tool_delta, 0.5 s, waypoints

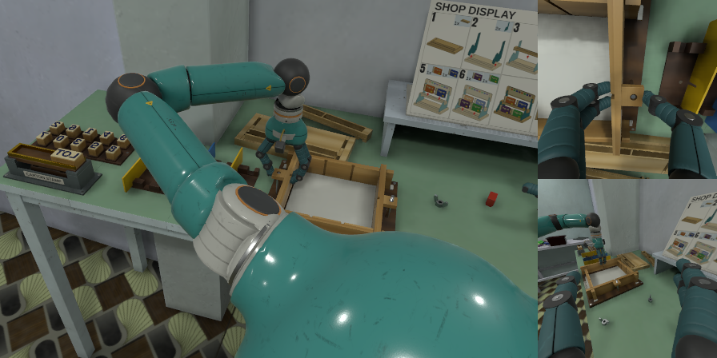R 504 443 596, -71 7 70, 70 1 72, 126, tips 0 -75 146, 12 74 147, -12 74 147. L 59 613 780, -1 100 -1, -96 0 26, 38, tips 0 27 145, 12 -28 146, -12 -28 146. Base. Camera 691, 3 63 78, 100 -5 0

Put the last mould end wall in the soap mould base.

R500500500 L500500510500498500485t500482494i500513496m500513496 B500500500
